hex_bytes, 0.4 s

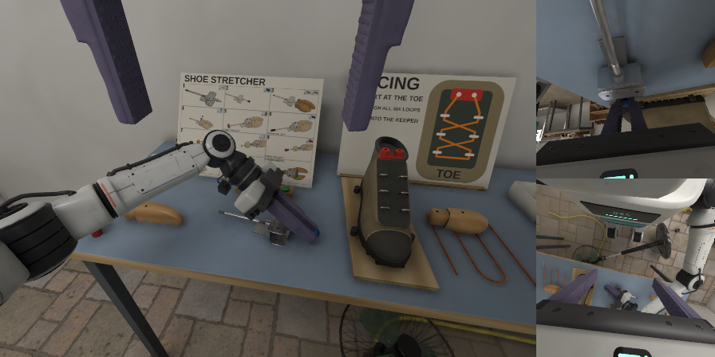R -17 47 147, 0 100 0, -100 0 8, 128. L 89 391 353, 73 63 -25, 32 0 95, 15. Base. Head 4 36. Camera 424, 0 58 81, 100 0 0

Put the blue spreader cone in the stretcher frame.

8008008008008008000008318097EA7FA816801FFF800800800800800
